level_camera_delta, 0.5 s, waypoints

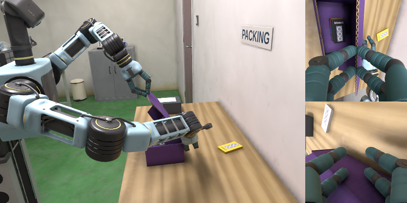R 111 479 882, 6 65 75, 22 73 -65, 26, tips 19 -21 131, 19 21 131, -19 21 131, -19 -21 131. L -48 272 917, 48 88 5, 87 -48 9, 0, tips 19 8 130, 19 -7 131, -19 -7 131, -19 7 130. Base. Camera 548, -2 33 94, 100 7 0

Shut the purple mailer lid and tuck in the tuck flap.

R501500500500499499501t500500500i500501500m500500500r500500500 L479553498500500506501t500495499i500506496m500508496r500492498 B501500500
